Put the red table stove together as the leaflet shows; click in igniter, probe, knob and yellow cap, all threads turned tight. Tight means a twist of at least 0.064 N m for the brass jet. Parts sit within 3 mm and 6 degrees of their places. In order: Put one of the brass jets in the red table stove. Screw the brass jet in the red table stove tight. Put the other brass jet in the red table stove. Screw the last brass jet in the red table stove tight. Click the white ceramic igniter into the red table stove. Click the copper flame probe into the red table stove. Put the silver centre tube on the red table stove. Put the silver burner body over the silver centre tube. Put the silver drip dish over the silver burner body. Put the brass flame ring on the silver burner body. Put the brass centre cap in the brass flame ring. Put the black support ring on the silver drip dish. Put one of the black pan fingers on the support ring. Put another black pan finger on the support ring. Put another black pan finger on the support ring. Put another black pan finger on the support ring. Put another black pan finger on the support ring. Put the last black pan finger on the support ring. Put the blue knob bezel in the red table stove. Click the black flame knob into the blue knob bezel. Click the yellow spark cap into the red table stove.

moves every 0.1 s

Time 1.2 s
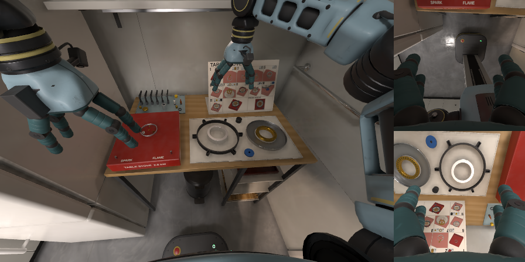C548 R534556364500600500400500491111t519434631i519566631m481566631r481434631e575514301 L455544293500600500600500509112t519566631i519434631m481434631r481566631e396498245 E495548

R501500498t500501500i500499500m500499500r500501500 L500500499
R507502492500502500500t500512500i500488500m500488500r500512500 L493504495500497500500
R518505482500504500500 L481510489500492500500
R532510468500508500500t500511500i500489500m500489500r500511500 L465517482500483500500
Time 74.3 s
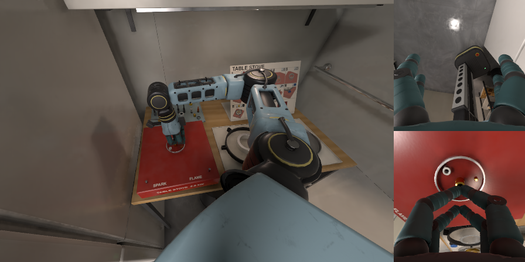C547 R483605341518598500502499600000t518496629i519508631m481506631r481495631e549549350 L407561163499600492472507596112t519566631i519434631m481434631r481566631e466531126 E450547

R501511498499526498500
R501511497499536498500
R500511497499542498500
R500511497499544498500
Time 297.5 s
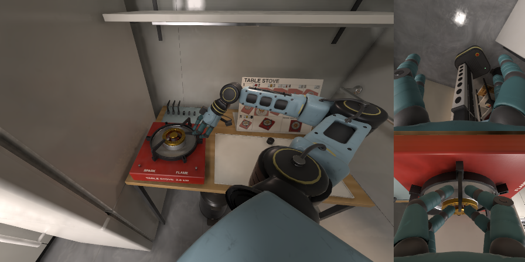C543 R504596359449586501494498400015t519484631i519515631m481515631r481485631e596548316 L404561166499600492477507597112t519566631i519434631m481434631r481566631e461532125 E453543

R521471494500500484500
R537474489500499474500
R550481486499499466500
R556487485499500464500
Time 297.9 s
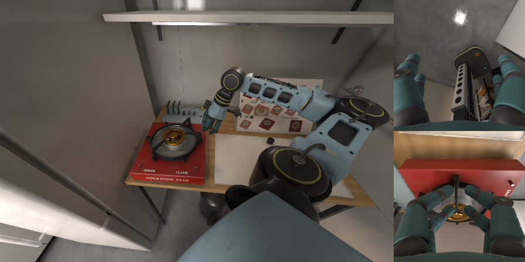C543 R515589356473596501495499400015t519484631i519515631m481515631r481485631e595546316 L404561166499600492477508597112t519566631i519434631m481434631r481566631e461532125 E453543

R552492487499500468500
R544495489499500475500e499498500
R529497493499500483500e501502500
R516498496e501502500
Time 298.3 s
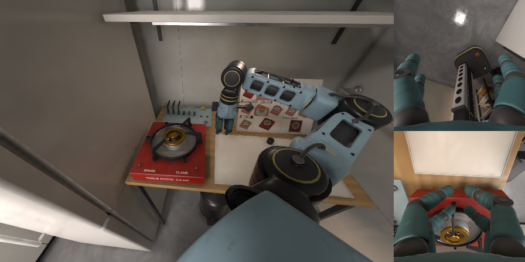C543 R529588353498600500494500400015t519484631i519515631m481515631r481485631e596546316 L404562166499600492477507597112t519566631i519434631m481434631r481566631e461533125 E453543

hold
hold
hold
hold
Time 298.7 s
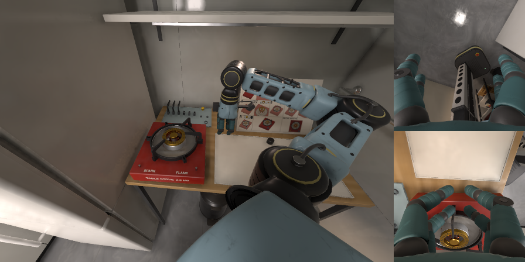C543 R530588353500600500494500400015t519484631i519515631m481515631r481485631e595546316 L404562166499600492477507597112t519566631i519434631m481434631r481566631e461533125 E453543

B503500504
B512497516
B525494533
B538492550
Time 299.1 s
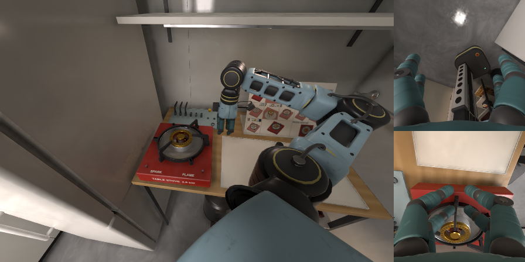C543 R529587353500600500494500400015t519484631i519515631m481515631r481485631e597546315 L404562166498600493477507597112t519566631i519434631m481434631r481566631e459533127 E453543

B547490561
B552489567
R499500500 B553489568
B549491564
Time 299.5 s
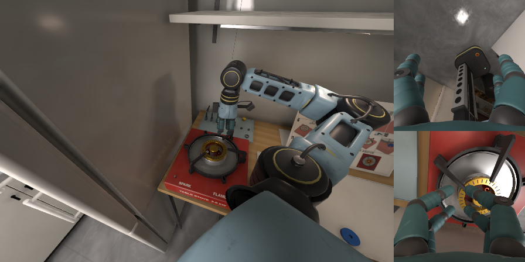C544 R530588352500600499494499400015t519484631i519515631m481515631r481485631e599546311 L404561166499600492477508597112t519566631i519434631m481434631r481566631e460532123 E453543

B541492555
B530494541
B518496523
hold
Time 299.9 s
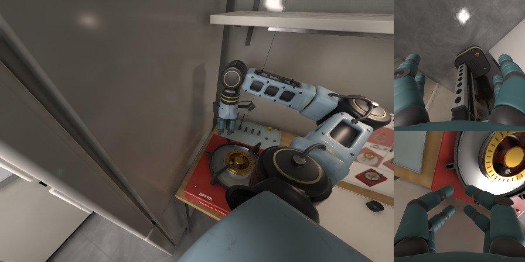C544 R530588352501600499494499400015t519484631i519515631m481515631r481485631e597546315 L405562165499600492477508597112t519566631i519434631m481434631r481566631e462533124 E453543

hold
hold
hold
hold
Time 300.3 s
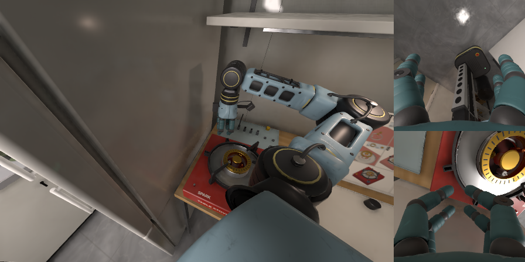C543 R530587353500600500494500400015t519484631i519515631m481515631r481485631e595546317 L404562166499600492477507597112t519566631i519434631m481434631r481566631e461533126 E453543

hold
hold
hold
E499500
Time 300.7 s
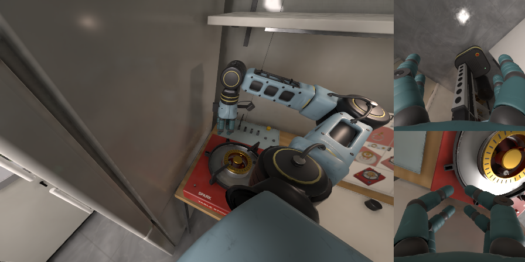C543 R530588352500600500494500400015t519484631i519515631m481515631r481485631e595546317 L404562166499600492477507597112t519566631i519434631m481434631r481566631e461532125 E453543

E484502
E456505
E422509
E397512
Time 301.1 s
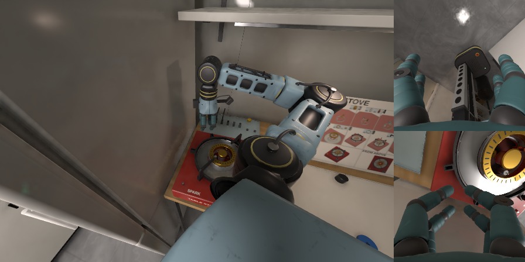C545 R505587356500600500514500401015t519484631i519515631m481515631r481485631e577546334 L419561148500600492458507590112t519566631i519434631m481434631r481566631e483532120 E441545

E389513
E401512
E431508
hold
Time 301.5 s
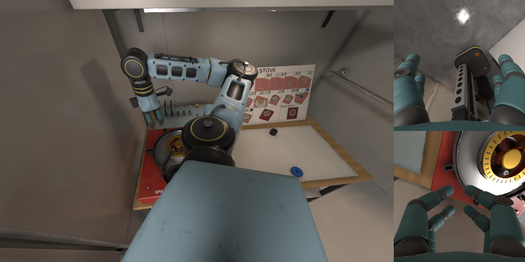C547 R458586349500600500551500414015t519484631i519515631m481515631r481485631e532545356 L457560124503600493427507567112t519566631i519434631m481434631r481566631e527531122 E419547

hold
hold
hold
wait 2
R495504513500508500500
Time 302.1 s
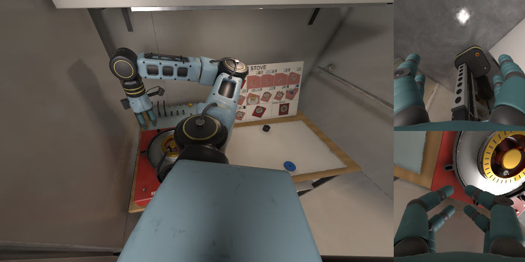C548 R454586347500600500554500416015t519484631i519515631m481515631r481485631e528545357 L461560123504600493424507565112t519566631i519434631m481434631r481566631e531531123 E417548

R490508527500518500500
R485513544500531500500
R483516554500541500500
R485517558501548500500
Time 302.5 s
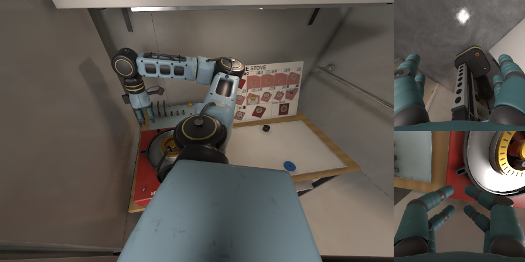C548 R450589358501600499530499405015t519484631i519515631m481515631r481485631e526544358 L461560123503600493424507565112t519566631i519434631m481434631r481566631e531531123 E417548

R488517559501552500500
R492516557501553500500
R495516556501554500500
R499516555502554500500
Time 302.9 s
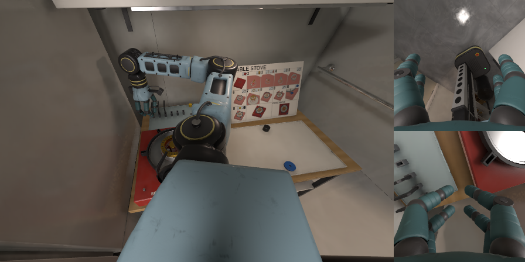C548 R447595376501600498476498403015t519484631i519515631m481515631r481485631e521544359 L461560123503600493424507565112t519566631i519434631m481434631r481566631e531531123 E417548

R502516554502554500500
R506516555502554500500
R509516556502554500500
R514516558501553500500
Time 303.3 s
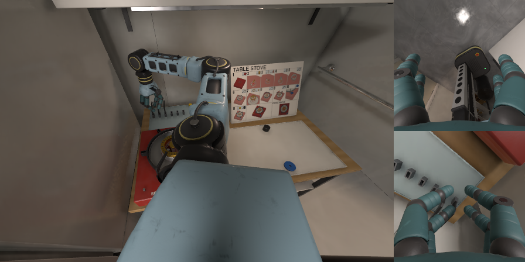C548 R448600393501600499427500432015t519484631i519515631m481515631r481485631e517545360 L461560123503600493424507565112t519566631i519434631m481434631r481566631e531531123 E417548

R517516559501551500500
R518515554501544500500
R516513546502534500500
R512508530502522500500
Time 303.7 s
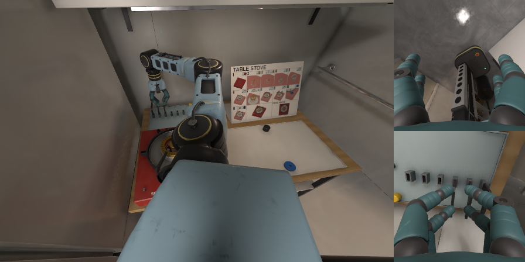C548 R453605409500600498404500474015t519484631i519515631m481515631r481485631e511547360 L461560123503600493424507565112t519566631i519434631m481434631r481566631e531531123 E417548

R507504516
hold
hold
hold
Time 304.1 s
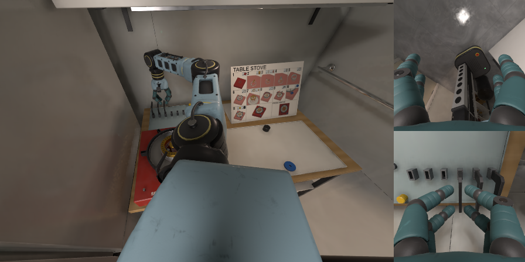C548 R455606414500600500401500484015t519484631i519515631m481515631r481485631e510547361 L461560123504600493424507565112t519566631i519434631m481434631r481566631e531531123 E417548

hold
R500507499
R499515499
R499520499
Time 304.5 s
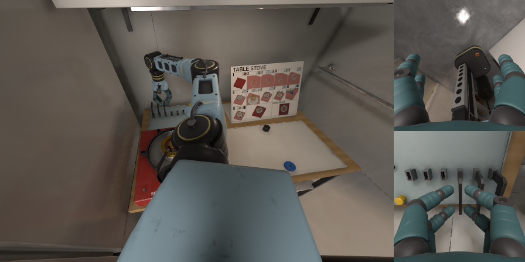C548 R455609414500600500401500484015t519484631i519515631m481515631r481485631e509547361 L461560123504600493424508565112t519566631i519434631m481434631r481566631e531531123 E417548

R499519499
R500513499
R501507499
hold
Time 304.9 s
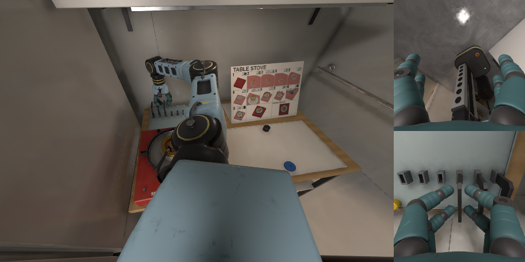C548 R455613414500600500401500484015t519484631i519515631m481515631r481485631e509548361 L461560123504600493424508565112t519566631i519434631m481434631r481566631e531531123 E417548

Rt500504500i500496500m500496500r500505500
hold
Rt500504500i500496500
Rt500504500i500496500m500496500r500505500
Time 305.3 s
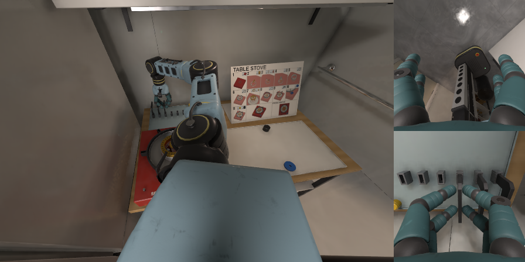C548 R455613414500600500401500484007t519488631i519512631m481512631r481489631e509548361 L461560123504600493424508565112t519566631i519434631m481434631r481566631e531531123 E417548

Rt500504500i500496500m500496500r500505500
Rt500504500i500496500r500505500
Rt500501500i500499500m500500501r500501500
Rt500505497i500491496m500491496r500509495
Rt500511495i500482491m500482491r500518491
Rt500515492i500476486m500476486r500524486
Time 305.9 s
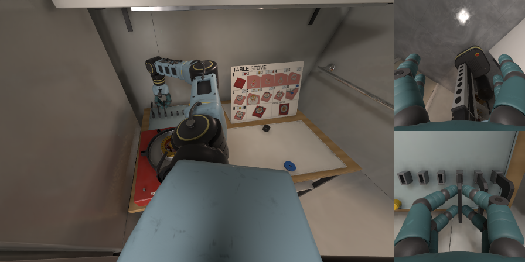C548 R455613414500600500401500484001t519492630i519509631m481509631r481492631e509548361 L461560123504600493424508565112t519566631i519434631m481434631r481566631e531531123 E417548

Rt500514493i500477487m500477487r500522487
Rt500513493r500522487
Ri500478488
hold
hold
hold
hold
R500498499
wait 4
R500483499
R500468496500502500500
